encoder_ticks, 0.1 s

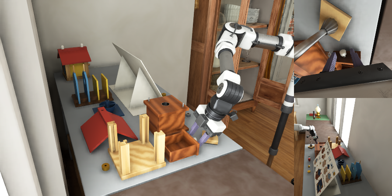R joints 22 103 -110 93 -101 77 -120, 818 140 797, 32 -26 -91, -19 93 -33, 43. Torso joints 574. Base. Camera 1151 784 1288, -20 -88 -42, -97 22 0
2295,3214,791,3104,894,2930,678,43,574,0,0,2048

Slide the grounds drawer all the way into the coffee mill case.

2295,3208,785,3102,888,2923,679,43,574,0,0,2048
